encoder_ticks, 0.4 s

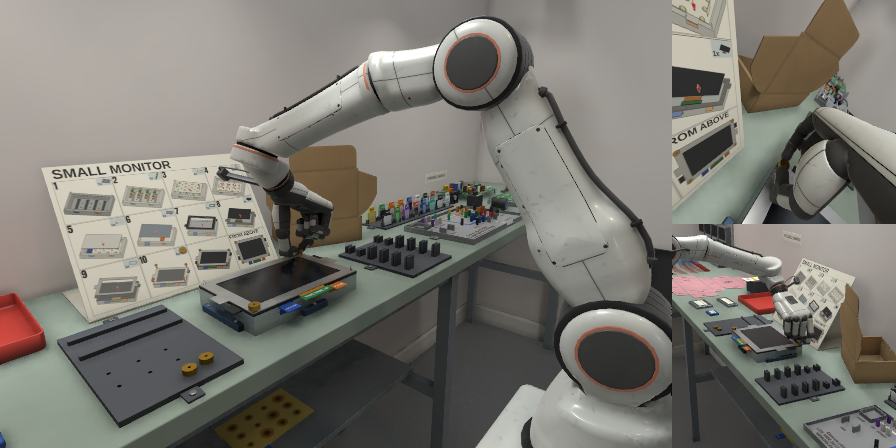R joints -9 23 88 -67 85 77, 678 -53 41, 2 -5 -100, 20 -98 5, 4, tips 25 48 154, 26 83 156, 9 64 89, -15 61 79, -31 59 72. Torso joints 355. Base. Camera 11 531 339, 66 -70 -25, -73 -68 -2
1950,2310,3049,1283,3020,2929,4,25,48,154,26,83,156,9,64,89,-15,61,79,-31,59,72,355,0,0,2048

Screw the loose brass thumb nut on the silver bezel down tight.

1956,2495,2766,1171,3461,2955,0,26,52,152,27,79,154,9,64,89,-15,61,79,-30,59,72,355,0,0,2048
